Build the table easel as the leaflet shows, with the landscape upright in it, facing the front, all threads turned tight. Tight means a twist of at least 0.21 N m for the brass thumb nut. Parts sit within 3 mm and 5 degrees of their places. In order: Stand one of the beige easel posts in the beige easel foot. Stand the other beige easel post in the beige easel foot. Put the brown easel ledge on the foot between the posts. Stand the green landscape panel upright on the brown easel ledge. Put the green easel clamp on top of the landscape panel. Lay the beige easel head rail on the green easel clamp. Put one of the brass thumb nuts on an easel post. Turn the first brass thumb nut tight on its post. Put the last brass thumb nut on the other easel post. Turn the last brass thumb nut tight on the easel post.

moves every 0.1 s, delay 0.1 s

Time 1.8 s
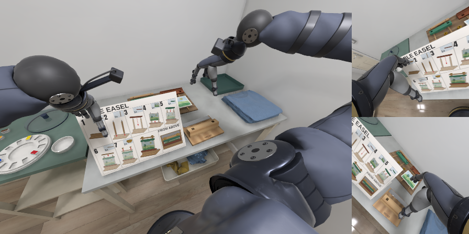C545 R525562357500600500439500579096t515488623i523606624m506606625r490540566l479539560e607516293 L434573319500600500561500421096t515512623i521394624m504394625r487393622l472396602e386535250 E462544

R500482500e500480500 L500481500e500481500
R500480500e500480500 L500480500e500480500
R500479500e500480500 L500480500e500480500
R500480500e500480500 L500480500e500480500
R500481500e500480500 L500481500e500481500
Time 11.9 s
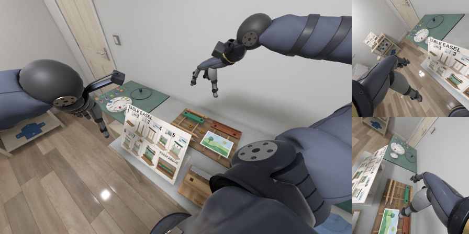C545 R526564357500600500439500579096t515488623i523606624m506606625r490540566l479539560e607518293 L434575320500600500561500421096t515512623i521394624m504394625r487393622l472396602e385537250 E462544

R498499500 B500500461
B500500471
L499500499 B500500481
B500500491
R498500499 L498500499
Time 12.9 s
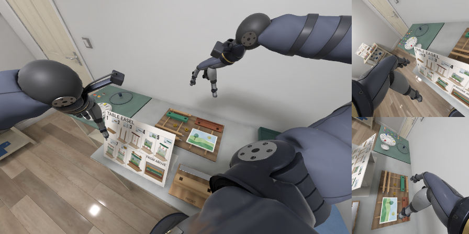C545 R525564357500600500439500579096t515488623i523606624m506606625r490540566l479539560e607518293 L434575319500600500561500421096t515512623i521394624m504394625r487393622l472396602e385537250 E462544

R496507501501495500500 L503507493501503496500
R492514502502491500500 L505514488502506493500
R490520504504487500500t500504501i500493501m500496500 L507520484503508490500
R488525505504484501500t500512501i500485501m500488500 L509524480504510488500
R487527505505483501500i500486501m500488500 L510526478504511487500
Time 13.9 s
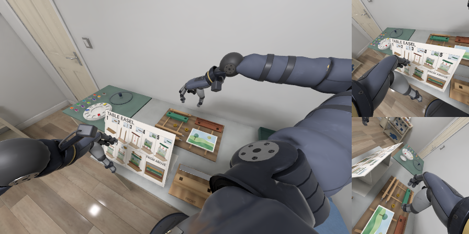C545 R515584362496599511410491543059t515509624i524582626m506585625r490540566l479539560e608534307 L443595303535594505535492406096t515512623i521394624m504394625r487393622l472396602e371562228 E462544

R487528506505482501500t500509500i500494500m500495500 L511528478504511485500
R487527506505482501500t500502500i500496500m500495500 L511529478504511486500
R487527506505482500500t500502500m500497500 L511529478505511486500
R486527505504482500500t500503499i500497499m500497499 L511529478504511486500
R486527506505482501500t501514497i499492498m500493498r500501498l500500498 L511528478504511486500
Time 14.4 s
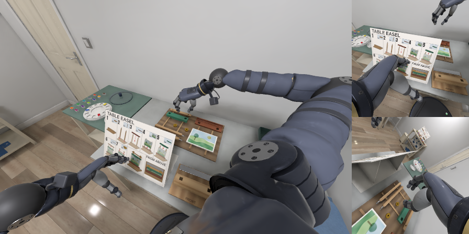C545 R508599366490598518401488509037t515520624i524572626m506573625r490540566l479539560e604546317 L450610291559581502512494401096t515512623i521394624m504394625r487393622l472396602e369576206 E462544

R487527506505482501500t500502500i500499500m500498500r500501500l501500500 L510526480504510487500
R487528506505482500500t500508498i499497499m500495499r500500498l500500498 L509523482503509489500
R487528506505482500500t499494502i500505501m500503501r500500501l500500501 L507517487502507492500
R487528506505482501500 L503511493502504495500e501501495
R487527507505482501500 L501505497501502497500e500499498
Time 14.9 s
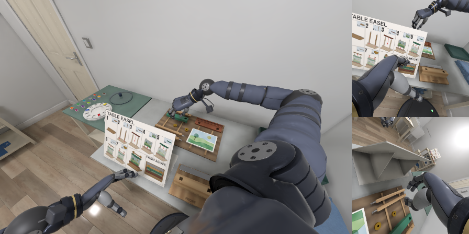C545 R499616369482596522405488471028t515527624i523569625m506569625r490540565l479539559e597561327 L456622280575565494493499400096t515512623i521394624m504394625r487393622l472396602e371582194 E462544

R487527506505482501500
R488528506505482500500
R488528506505482500500
R488527506505482500500
R488528506505482501500
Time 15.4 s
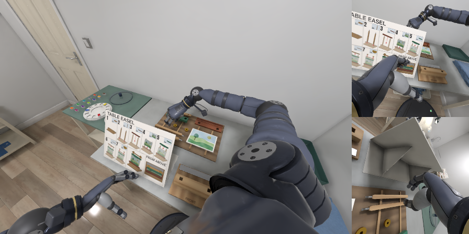C545 R492631373473594522420491440034t515523625i523571625m506571625r490540566l478539560e587577333 L456623280576564494492500400096t515512623i521394624m504394625r487393622l472396602e371582194 E462544

R489528506505482501500
R490529505505483500500
R490529505505483500500
R492529504505483500500
R495527503504487500500
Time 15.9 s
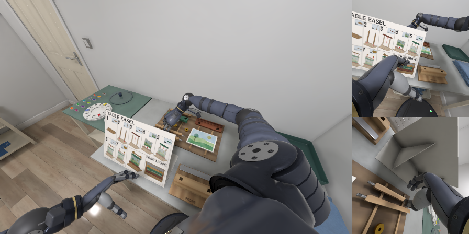C545 R487645376465592521442496419034t515523625i523571625m506571625r490540566l478539560e573589337 L456623280576564494492500400096t515512623i521394624m504394625r487393622l472396602e370582194 E462544

R497523502503491500500
R498516501501495500500
R500510500
hold
R500501500501500500500
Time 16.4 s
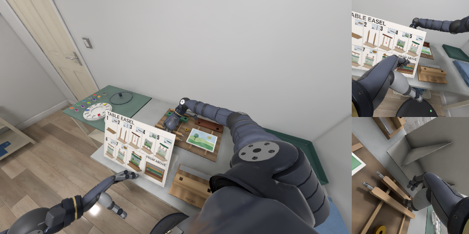C545 R485656376462591518455499411034t515523625i523571625m506571625r490540566l478539560e565594338 L456623280576564494492500400096t515512623i521394624m504394625r487393622l472396602e371582194 E462544

hold
hold
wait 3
R500502498
R499505497
R499510497
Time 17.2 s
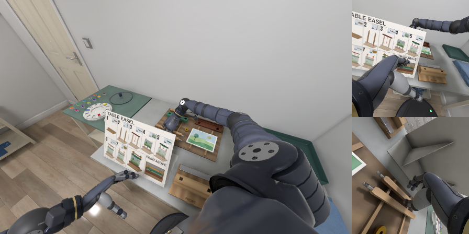C545 R485657376462591519455500411034t515523625i523571625m506571625r490540566l478539560e565595337 L456623280576564494492500400096t515512623i521394624m504394625r487393622l472396602e371582194 E462544

R499514497
R499515498500499500500
R499514499t500507500i500496500m500496500
R500511500i500495500m500495500
R500507500t500507500i500495500m500495500e499500501
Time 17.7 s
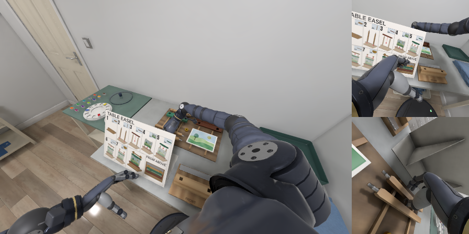C545 R484664375462591519456500410028t515526625i523569626m506569625r490540566l478539560e563598336 L456623280576564494492500400096t515512623i521394624m504394625r487393622l472396602e371582194 E462544

Rt500506500i500495500m500495500
Rt500506500i500495500m500495500
Rt500506500i500495500m500495500
Rt500505499i500494500m500495500
Rt500503499i500498500m500499500
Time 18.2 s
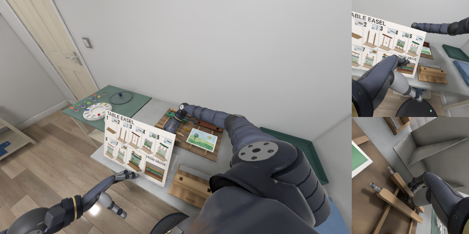C545 R484665375462591519456500410014t515534625i524563626m506562626r490540566l478539560e563597337 L456623280576564494492500400096t515512623i521394624m504394625r487393622l472396602e370582194 E462544

Rt501509497i500496498m500497498r500500499l500500499
Rt502516495i499494497m500495497r500500497l501500497
Rt502519493i499491497m500492496
Rr500500497l501501497
Ri498491497r500500497l501500497
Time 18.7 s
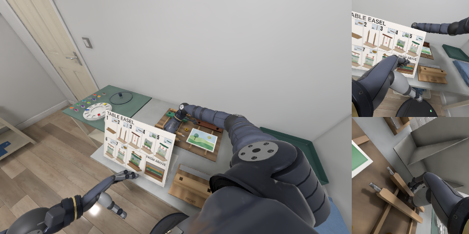C545 R484665375462591519456500410011t515536624i524562625m506561625r490540563l479539557e563597337 L456623280576564494492500400096t515512623i521394624m504394625r487393622l472396602e370582194 E462544

Rr500500497l500500498
Rr500500497l500500498
hold
Rt502517494r500501497l500501498
hold
R500496500
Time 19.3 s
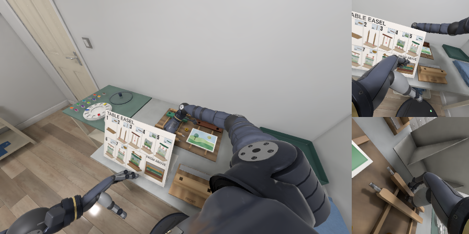C545 R484665375462591519456500410011t515536624i523562625m507561625r491540559l479540553e563597337 L456623280576564494492500400096t515512623i521394624m504394625r487393622l472396602e370582194 E462544

R500491499r499501498l500501499
R503484498500501500500
R507477497499502501500
R515472493498505502500
R523469488497508502500
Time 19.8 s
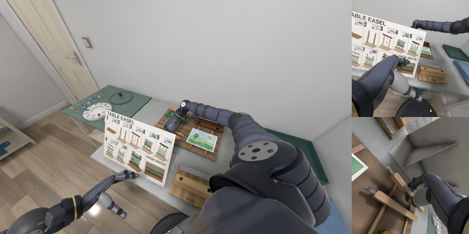C545 R486657374462590519454499411011t515536624i523562625m507561625r490542556l478541552e567595337 L456623280576564494492500400096t515512623i521394624m504394625r487393622l472396602e371582194 E462544

R531468483496511503500
R535467480495513503500
R536466479495514502500
R533465478495515500500
R528464478495516497500
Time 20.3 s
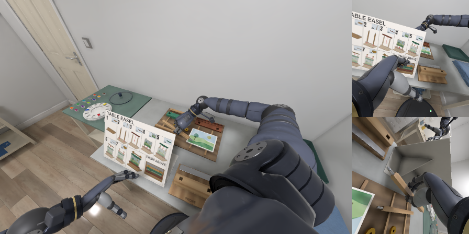C545 R503639364463591521435491425011t515536624i523562625m507561625r490542556l478541552e591578329 L456623280576564494492500400096t515512623i521394624m504394625r487393622l472396602e370582194 E462544

R524464479494516495500
R518465481493515493500
R514468482492513491500
R509472484491511489500e503473491
R504476486489509489500
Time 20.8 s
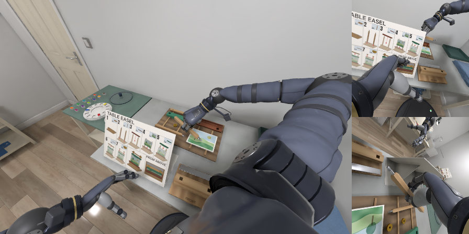C545 R515621353481597518416493447011t515536624i523562625m507561625r490542556l478541552e602545321 L456623280576564494492500400096t515512623i521394624m504394625r487393622l472396602e371582194 E462544

R501480489487507489500
R499484490486506489500
R497487491485505490500
R497490492484504491500
R497493493483503492500
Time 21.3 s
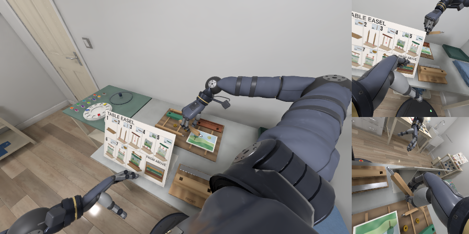C545 R515612346501600494409499458011t515536624i523562625m507561625r490542556l478541552e601547322 L456623280576564494492500400096t515512623i521394624m504394625r487393622l472396602e371582194 E462544

R497496494483502493500
R498498494483502495500
R498500494482502496500
R499501493481502497500
R499502493481503499500
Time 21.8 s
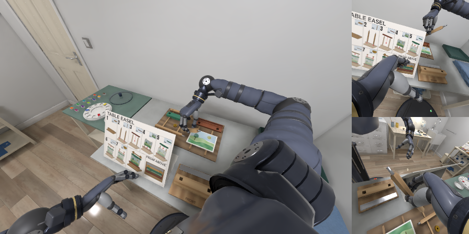C545 R514610342510592462407495463011t515536624i523562625m507561625r490542556l478541552e596569327 L456623280576564494492500400096t515512623i521394624m504394625r487393622l472396602e370582194 E462544

R500503493482504500500
R501505492482504500500
R502506492482505500500
R502506492483506501500
R503507491483507502500
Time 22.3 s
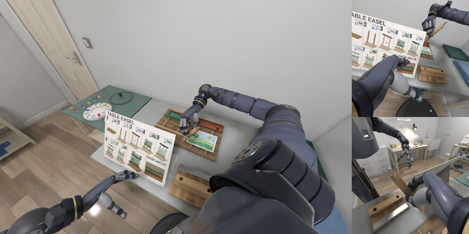C545 R515612337505573432405483474011t515536624i523562625m507561625r490542556l478541552e593577327 L456623280576564494492500400096t515512623i521394624m504394625r487393622l472396602e371582194 E462544

R503508490483508502500
R503508489484508502500
R503508488485509502500
R502508487485511501500
R501508486485511500500
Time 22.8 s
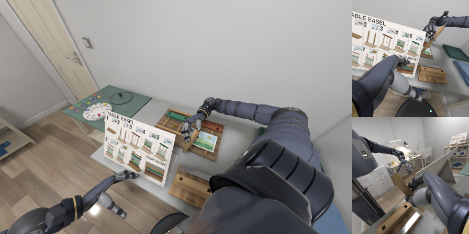C545 R515615330490550414403475496011t515536624i523562625m507561625r490542556l478541552e597577324 L456623280576564494492500400096t515512623i521394624m504394625r487393622l472396602e370582194 E462544

R500508484486512499500
R498508482487513499500e511491490
R496507481489512497500e513502483
R494506481490512495500e513507480
R491505479491511493500e513504480
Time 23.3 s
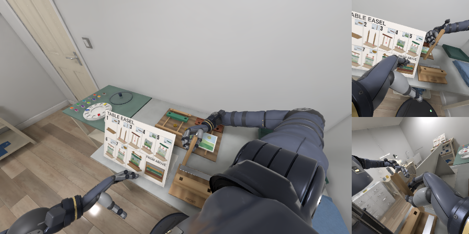C545 R514618321471529409405480524011t515536624i523562625m507561625r490542556l478541552e602573318 L456623280576564494492500400096t515512623i521394624m504394625r487393622l472396602e371582194 E462544

R488506478492511492500e511503482
R488508481494509492500e508507484
R490511485496506494500e505512486
R493511491498503496500e502514489
R497509496e500513492
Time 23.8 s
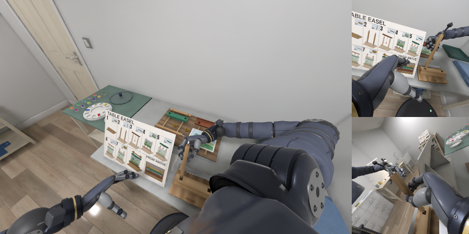C545 R507622311460522411408496540011t515536624i523562625m507561625r490542556l478541552e608577309 L456623280576564494492500400096t515512623i521394624m504394625r487393622l472396602e371582194 E462544

R499505499e500508495
R500502500
hold
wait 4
R500501500
R501502500e500506496
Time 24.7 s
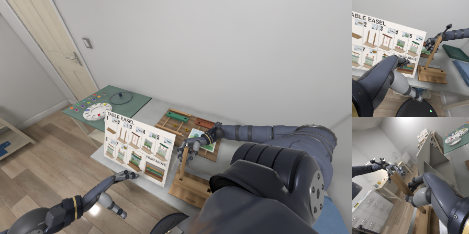C545 R507624311460523411409496540011t515536624i523562625m507561625r490542556l478541552e607581306 L456623280576564494492500400096t515512623i521394624m504394625r487393622l472396602e370582194 E462544

R501503500e500509494
R500504500e500509494
R500505500e499510494
R500506499e499510494
R500500500t501514495i500496499m499490496r500501499l500501499e500500500
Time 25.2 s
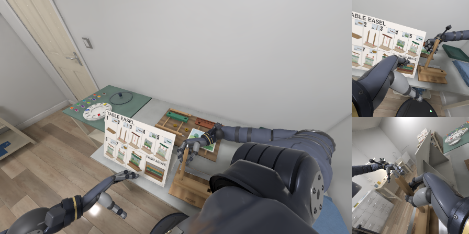C545 R507626311460522411409496540007t516537624i523558624m507562625r490542556l478541552e607585304 L456623280576564494492500400096t515512623i521394624m504394625r487393622l472396602e370582194 E462544

Rt500508497i500498500m499496499
R501499504t500508497
Rt500508497i499496499r500501500
Rt500509497m500496499
hold
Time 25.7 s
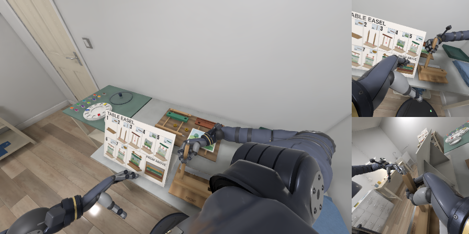C545 R507626310460522411408496540000t517546622i523556624m506556624r490543556l478542551e607585304 L456623280576564494492500400096t515512623i521394624m504394625r487393622l472396602e370582194 E462544

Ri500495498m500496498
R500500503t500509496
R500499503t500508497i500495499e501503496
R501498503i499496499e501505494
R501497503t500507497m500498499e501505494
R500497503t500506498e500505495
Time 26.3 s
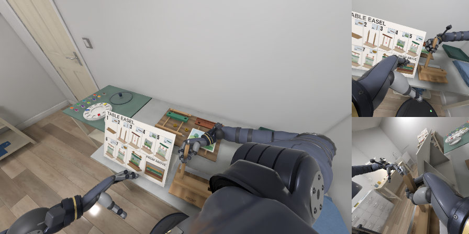C545 R507625311460523411409496540000t516546622i523555624m506554623r490543556l478542551e607586303 L456623280576564494492500400096t515512623i521394624m504394625r487393622l472396602e370582194 E462544

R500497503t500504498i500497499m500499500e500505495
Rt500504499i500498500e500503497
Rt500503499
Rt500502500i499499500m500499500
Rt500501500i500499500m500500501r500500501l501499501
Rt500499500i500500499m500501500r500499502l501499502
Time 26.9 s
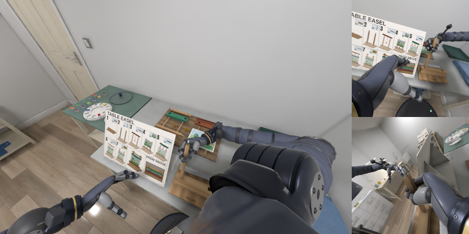C545 R507624311460523411409496540000t516545623i523556625m506555624r490543556l478542551e607588301 L456623280576564494492500400096t515512623i521394624m504394625r487393622l472396602e371582194 E462544

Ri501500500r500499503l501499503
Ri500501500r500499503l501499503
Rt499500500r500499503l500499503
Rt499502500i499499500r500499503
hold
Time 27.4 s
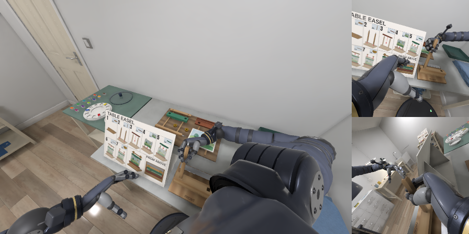C545 R507624311460523411409496540000t516542623i524557625m506558625r490542560l479540554e607588301 L456623280576564494492500400096t515512623i521394624m504394625r487393622l472396602e371582194 E462544

Rt500503499r499500500
Rr500500499
Rt500501500i500499500m500499500
Rt500499500i500501500m500501500r501500500
Rt500498500i500502500m500502500
Rt500497500i500503500m500503500r500500501
Rt500496500i500504500m500504500
Rt500488500i500509500m500509499r500500502l500500501
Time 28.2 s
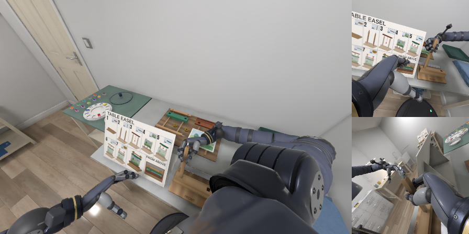C545 R507624311460523411409496540005t516540624i523559625m506560625r491541561l478540556e607588300 L456623280576564494492500400096t515512623i521394624m504394625r487393622l472396602e371582194 E462544

Rt500486500i500509500m500513499r500500502l500500502
hold
Rm500502500r499500502l500500502
Rm500497501
Rm500496501r500500502
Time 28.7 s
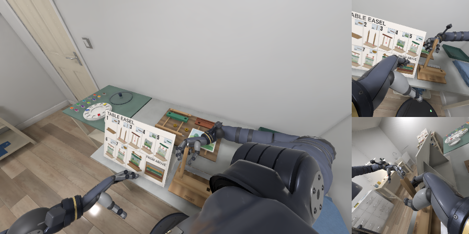C545 R507624311460523411409496540031t515525624i523569625m506573625r490541564l478540558e607588300 L456623280576564494492500400096t515512623i521394624m504394625r487393622l472396602e370582194 E462544

Rr500499501l501499501
Rr500499501
hold
R501501501499500500500
R501502503497501500500e498509495
R502504506495501501500e496515493
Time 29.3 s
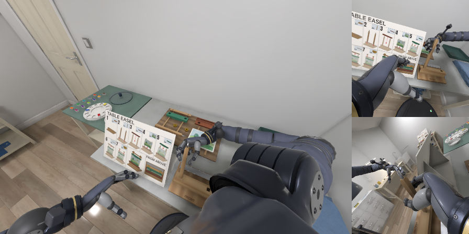C545 R507624311460522411409496540030t515525624i523569625m506569626r490540566l479539559e607588300 L456623280576564494492500400096t515512623i521394624m504394625r487393622l472396602e370582194 E462544

R503506507493501501500e494516495
R503506507493501501500e494514496
R502504506495501501500e495512496
R501502503e496508497
R500501501499500500500
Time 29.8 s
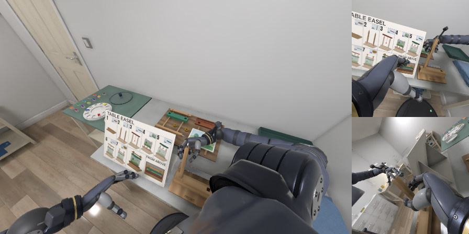C545 R509627315458512410409499543030t515525624i523569625m506569626r490540566l479539559e605596297 L456623280576564494492500400096t515512623i521394624m504394625r487393622l472396602e370582194 E462544

hold
hold
hold
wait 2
R500499499501499499500t500504501i500495500m500494500
R499499498502499499500
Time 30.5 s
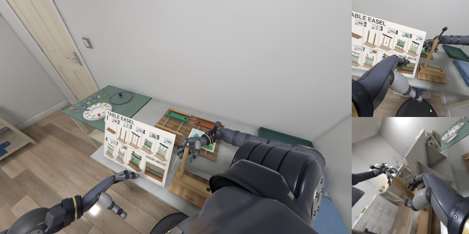C545 R509627315458511410410500543030t515525624i523569625m506569626r490540566l479539559e604597297 L456623280576564494492500400096t515512623i521394624m504394625r487393622l472396602e370582194 E462544

Rt500504500i500495500m500494500
Rt500506500i500495500m500494500
Ri500495500m500494500
Rt500505500i500494500m500494500
Rt500503499i500499500m500498499
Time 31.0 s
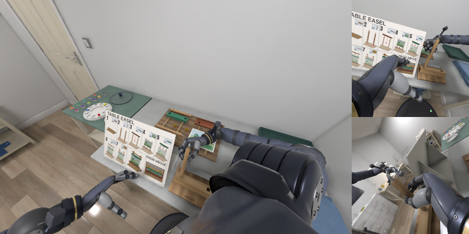C545 R508627315459513410409500542016t515531625i523562626m506561626r490540566l479539559e604596298 L456623280576564494492500400096t515512623i521394624m504394625r487393622l472396602e371582194 E462544

Rt500510496i500497498m500496497r500500498l500500499
Rt501517494i499494497m499493496r500500497l500500497
Rt502518494i499493497m499491496r500500497l501500497
Rt502516495r500500497
Rr500500497l501501498
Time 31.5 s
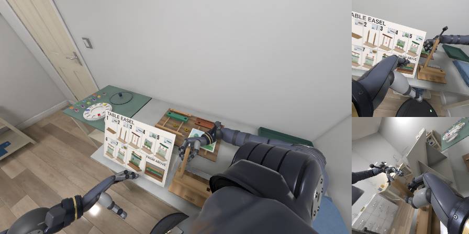C545 R508627315459513410409500542011t515533624i524559625m506560625r490540563l479539557e604596297 L456623280576564494492500400096t515512623i521394624m504394625r487393622l472396602e371582194 E462544

Rl501501498
Rr500500497l500500498
Rl500500498
Rr500501497l500500498
hold
Rl500501498
R499500499501500499500
R498499499501500497500r500501499l500501499
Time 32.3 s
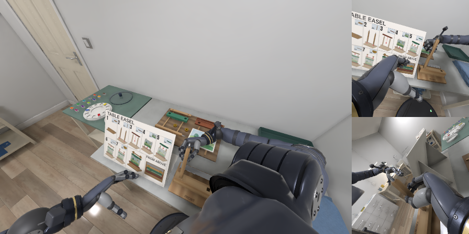C545 R508627315459513410409500542011t515533624i524559625m506559625r490541557l479540552e604596297 L456623280576564494492500400096t515512623i521394624m504394625r487393622l472396602e371582194 E462544

R497500498501500497500
R497501497501500497500
R498502498501500498500r499501499l500501500
R499504499
R499505499
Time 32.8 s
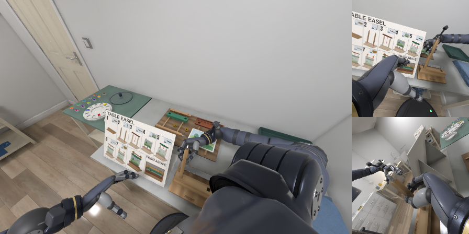C545 R507628314459517410409503542011t515533624i524559625m506559625r490542556l478542551e605594298 L456623280576564494492500400096t515512623i521394624m504394625r487393622l472396602e371582194 E462544

R500505499
R500505499
R499505499
R499505498
R500505498
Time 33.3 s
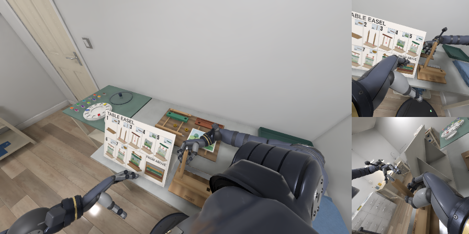C545 R507630313459517410409503542011t515533624i524559625m506559625r489542556l478542551e604596298 L456623280576564494492500400096t515512623i521394624m504394625r487393622l472396602e371582194 E462544

R500505499
R500504500
R500502500
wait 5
Rt501508498i499497499m500495498
Rt501500500i500499500m500499500
Rt500498500i500501500m500501500
Rt500498500i500503500m500503500
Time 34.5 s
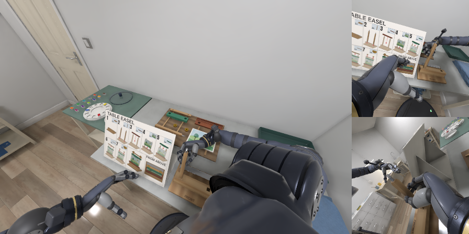C545 R507632313459517410409503542013t516532624i524559625m506560626r489542556l478542551e604598297 L456623280576564494492500400096t515512623i521394624m504394625r487393622l472396602e371582194 E462544

Rt500497500i500504500m500504500
Rt500493500i500508500m500509500r500499502l500499501
Rt500493500i500508500m500509500r501497503l501498505
Rr500499506l500499503
Ri500503501r500499504l501499505
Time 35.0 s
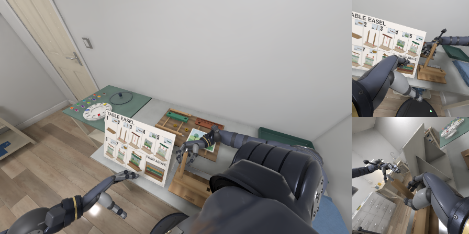C545 R507632313459517410409503542025t516526624i524566625m506567626r490541557l478541552e604598297 L456623280576564494492500400096t515512623i521394624m504394625r487393622l472396602e371582194 E462544

Rr500500503l501499504
Ri500501500r500500502
Rt500499500r500500502l500500502
Rr500500502
Rr500500502l500500501
Rr500500502
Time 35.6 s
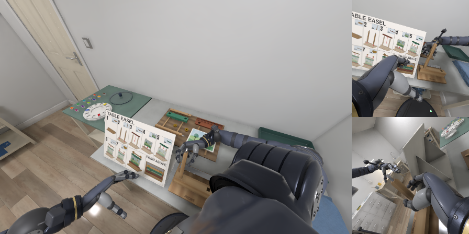C545 R507632313459517410409503542034t515522624i524571625m506572626r490540565l478539559e604598297 L456623280576564494492500400096t515512623i521394624m504394625r487393622l472396602e371582194 E462544

R501500501
R503501504
R506502510501500500500
R509504516503499501500
R510504521506497502500
R508504523509495503500
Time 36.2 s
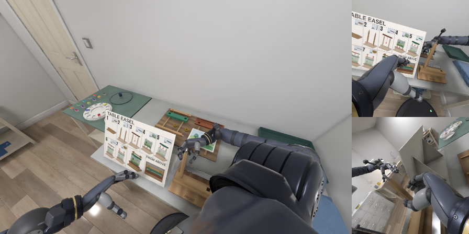C545 R510634318460519410409501541034t515522624i524571625m506572626r490540566l478539559e603598299 L456623280576564494492500400096t515512623i521394624m504394625r487393622l472396602e370582194 E462544

R505503522512494503500e490502517
R501502521515492504500e489502518
R499501521516491505500
R497501521516491505500
R495501520516492505500
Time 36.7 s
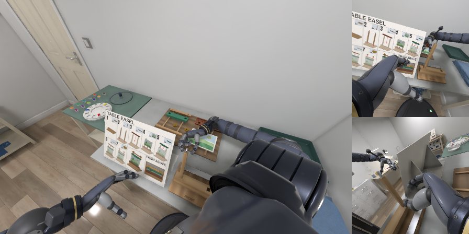C545 R512636330470539413405486526034t515522624i524571625m506572626r490540566l478539559e597600307 L456623280576564494492500400096t515512623i521394624m504394625r487393622l472396602e370582194 E462544

R494501519516492505500
R494501519516491505500
R494501519516491505500
R493501519516491505500
R492501518516491505500
